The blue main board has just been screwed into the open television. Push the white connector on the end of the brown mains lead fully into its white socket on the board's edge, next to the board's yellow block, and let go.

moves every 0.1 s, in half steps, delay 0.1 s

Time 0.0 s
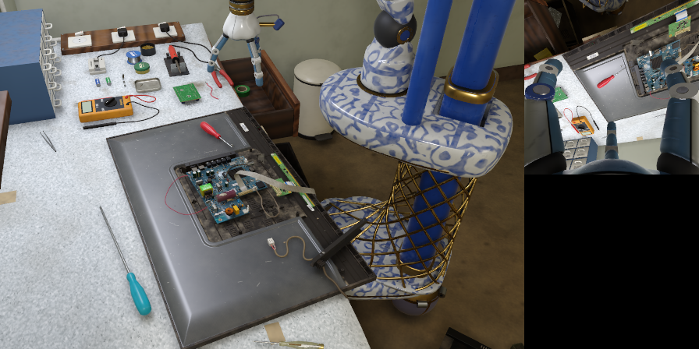C541 R491655543500600500453500412142t500418647i571541647m429541647e564562563

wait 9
R500500497
R503504483500496500500t500506500i495497500m505497500
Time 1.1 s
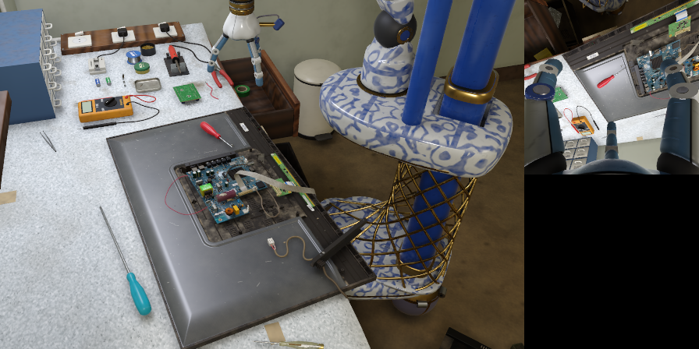C541 R491655543500600500453500412142t500418647i571541647m429541647e564562563

R507510465500490500500t500512500i490494500m510494500
R511516446500486500500t500511500i490494500m510494500
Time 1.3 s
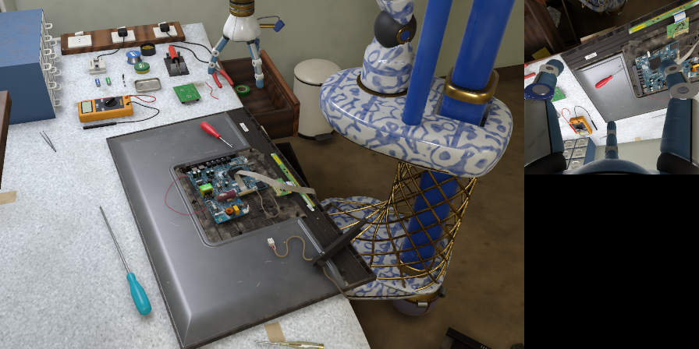C541 R492656540500600500455500411140t500422647i568539647m432539647e564562562

R513522434500484500500t500509499i491495499m509495499
R514526421500480500500t500506500i491495500m509495500
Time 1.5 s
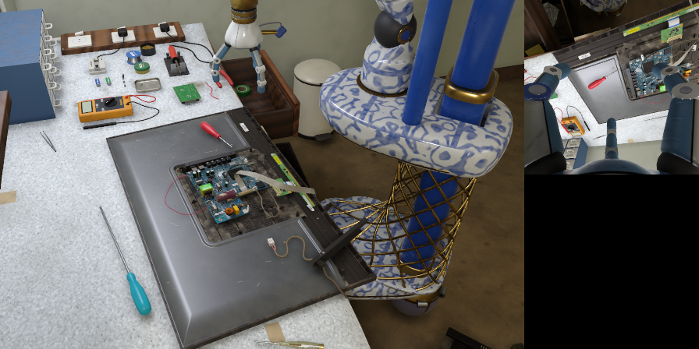C541 R493658534500600500461500408124t500430647i560535647m440535647e563563561

R515526414500478500500t500505500i490495500m510495500
R517528409499478501500t500506500i490494500m510494500
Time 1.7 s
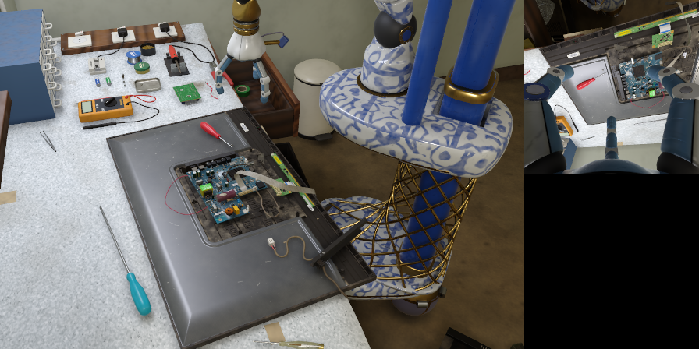C541 R495661525500600501468501405113t500434647i555532647m445532647e561564558

R517530409497478500500t500507500i490494500m510494500
R515528411499478499500t500508500i490494500m510494500
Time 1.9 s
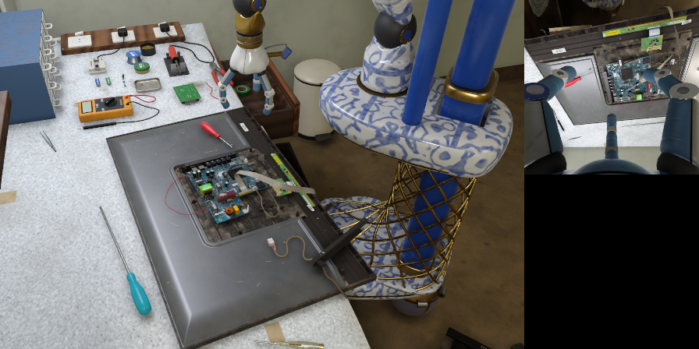C541 R497664514500600500476500403101t500438647i549528647m451528647e559565554

R517530412500478500500t500508500i490494499m510494499
R517532412499478501500t500508500i490494495m510494495
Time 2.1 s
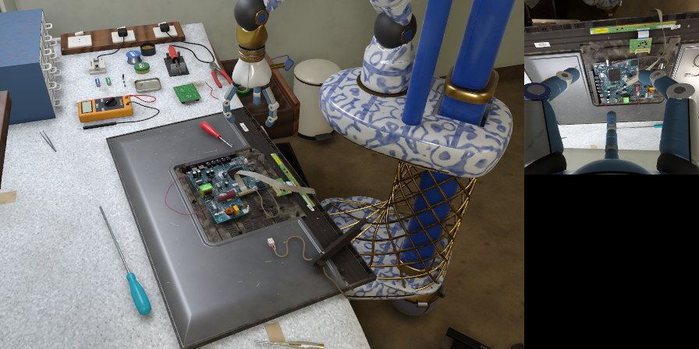C541 R498668504500600501485501401089t500443647i543525647m457525647e556568550

R517530412497478500500t500508500i490494491m510494491
R515532411497478500500t500509500i489494487m511494487
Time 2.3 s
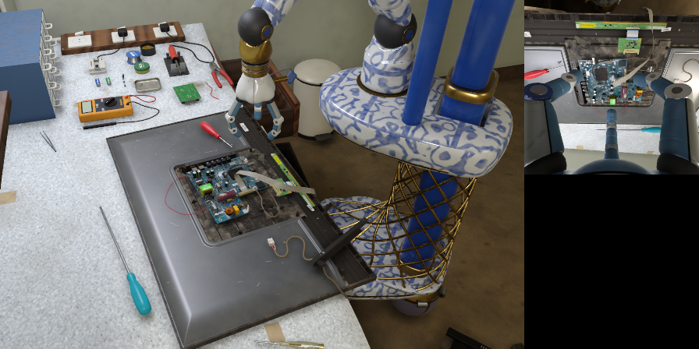C541 R500671495500600501493501400075t500448647i536521644m464521644e554571545

R514534412499478501500t500511496i490494491m510494491
R515534414499478501500t500512492i491495495m509495495
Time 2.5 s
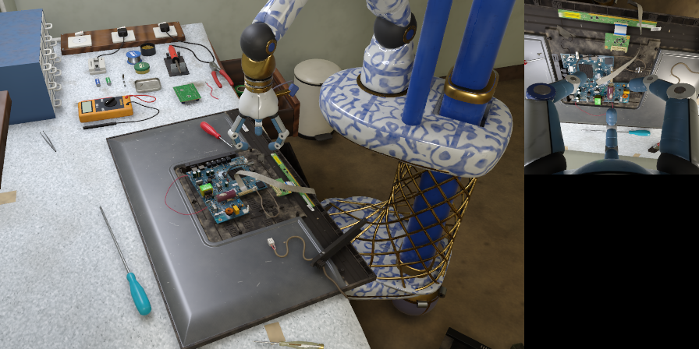C541 R502675484500600500502500400060t500453647i529517636m471517636e551575539

R517534415499478501500t500512488i491495498m509495498
R515538414499478501500t500511490i495497499m505497499
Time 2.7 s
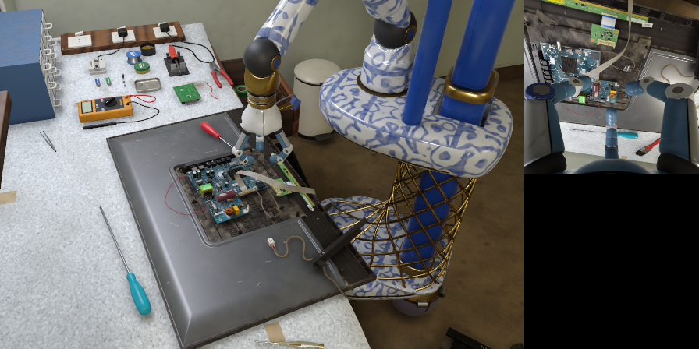C541 R504679475500600501510500401047t500462641i524514633m476514633e549579534

R514540415497478500500t500509494i495497500m505497500
R515542417497478500500t500507498e494558441
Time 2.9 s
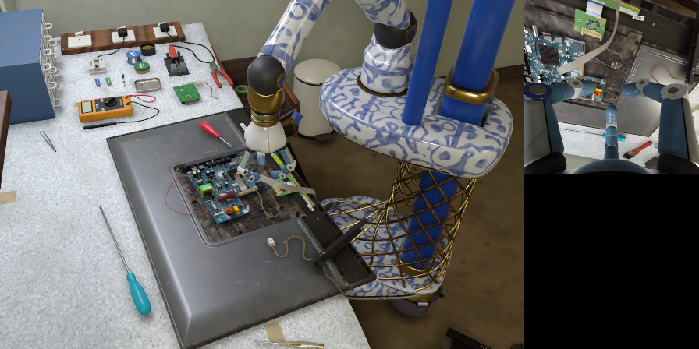C541 R506683465500600501519501402036t500469634i520512633m480512633e548585527

R514544421499478501500t500506499i497498500m503498500
R513546428499480501500t500505500
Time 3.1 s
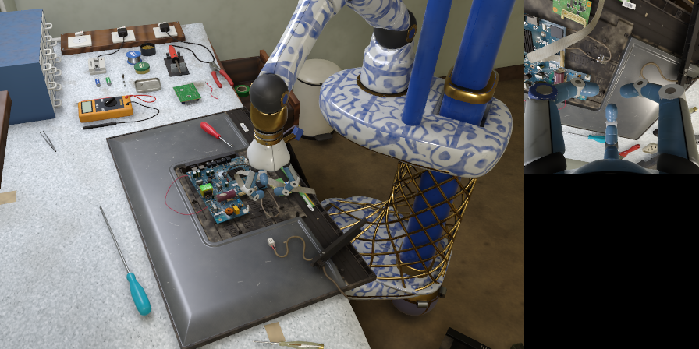C541 R508688456500600500527500404030t500473633i518511633m482511633e547592521

R510546439499484501500t500505500
R508544452t500503499i498499499m502499499
